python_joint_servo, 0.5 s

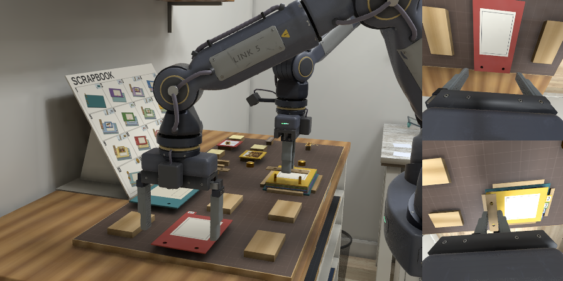R joints -37 42 4 97 -22 56 54, 393 52 71, 0 0 -100, 1 -100 0, 21. L joints 27 31 5 80 -24 63 -102, 489 438 61, 0 0 -100, -100 -1 0, 108. Torso joints 495. Base. Camera 190 1128 374, 33 -92 -22, -94 -34 1
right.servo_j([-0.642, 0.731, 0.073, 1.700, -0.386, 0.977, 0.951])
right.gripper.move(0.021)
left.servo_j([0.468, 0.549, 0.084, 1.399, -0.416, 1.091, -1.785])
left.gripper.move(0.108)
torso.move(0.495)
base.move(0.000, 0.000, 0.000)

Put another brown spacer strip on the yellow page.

right.servo_j([-0.642, 0.744, 0.068, 1.711, -0.391, 0.953, 0.957])
right.gripper.move(0.011)
